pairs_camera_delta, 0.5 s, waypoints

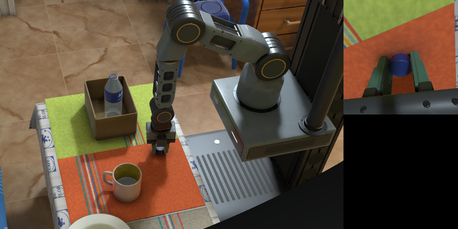R -41 112 1891, -5 69 73, 99 -4 10, 31. Camera 1897, 8 -69 -72

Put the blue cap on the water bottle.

position x=-11 y=-145 z=-116 rotation rx=+2.3 ry=-14.9 rz=-13.9 grip=-31
